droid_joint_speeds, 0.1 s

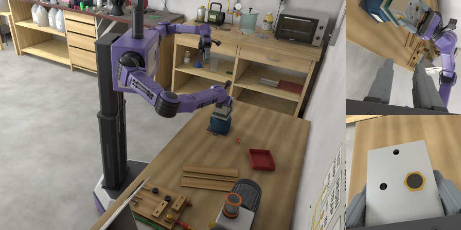R joints 78 44 88 101 89 39 -36, 545 -10 164, 24 73 -64, 95 -31 0, 78. L joints 154 93 36 128 113 69 24, 415 200 331, 19 -80 -57, 15 -55 82, 30. Torso joints 788. Base. Camera 451 -1417 934, -11 84 -53, 98 17 6

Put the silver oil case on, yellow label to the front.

[-0.11, 0.04, 0.04, -0.01, 0.09, -0.10, -0.12, 0.27, 0.00, 0.00, 0.00, 0.00, 0.00, 0.00, 0.00, 0.68, 0.000, 0.000, 0.000, 0.00]
